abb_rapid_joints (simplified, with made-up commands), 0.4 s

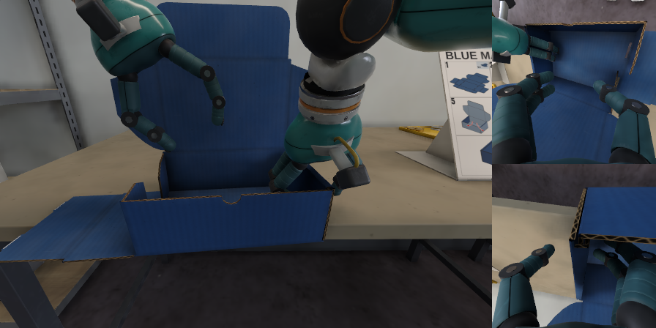R joints 93 50 -76 122 55 -94 -5, 469 -105 813, 38 -12 -92, -11 98 -18, 66, tips 0 -38 145, 12 52 146, -12 38 146. L joints 85 64 -48 116 94 -74 -15, 463 74 918, 5 -47 -88, -9 88 -47, 59, tips 0 39 145, 12 -38 146, -12 -38 147. Torso joints 408. Base. Head 0 22. Camera 192 0 974, 93 0 -37, 0 -100 0
T_ROB_R: MoveAbsJ [93.4,50.0,-75.6,122.4,55.4,-94.4,-5.1], v10, fine, tool0;
T_ROB_R: g_MoveTo 66.2;
T_ROB_R: Set_thumb [0.0,-38.5,145.2];
T_ROB_R: Set_index [11.5,51.9,145.6];
T_ROB_R: Set_middle [-11.5,37.8,146.5];
T_ROB_L: MoveAbsJ [84.6,63.5,-48.1,116.2,94.0,-74.5,-14.7], v10, fine, tool0;
T_ROB_L: g_MoveTo 59.4;
T_ROB_L: Set_thumb [0.0,38.7,145.2];
T_ROB_L: Set_index [11.5,-38.0,146.3];
T_ROB_L: Set_middle [-11.5,-37.7,146.7];
Set_torso [408.0];
Set_base [0.0,0.0,0.0];
Set_head [-0.1,22.0];

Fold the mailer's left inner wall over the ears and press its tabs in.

T_ROB_R: MoveAbsJ [92.5,50.9,-71.6,115.7,62.8,-87.9,-11.9], v80, fine, tool0;
T_ROB_R: g_MoveTo 60.8;
T_ROB_R: Set_thumb [0.0,-38.8,145.2];
T_ROB_R: Set_index [11.5,39.2,146.9];
T_ROB_R: Set_middle [-11.5,38.4,146.4];
T_ROB_L: MoveAbsJ [52.9,83.3,-30.4,109.4,128.9,-63.4,-59.4], v400, fine, tool0;
T_ROB_L: g_MoveTo 59.8;
T_ROB_L: Set_thumb [0.0,38.9,145.2];
T_ROB_L: Set_index [11.5,-38.5,146.3];
T_ROB_L: Set_middle [-11.5,-38.0,146.7];
Set_torso [406.6];
Set_base [0.0,-0.1,0.0];
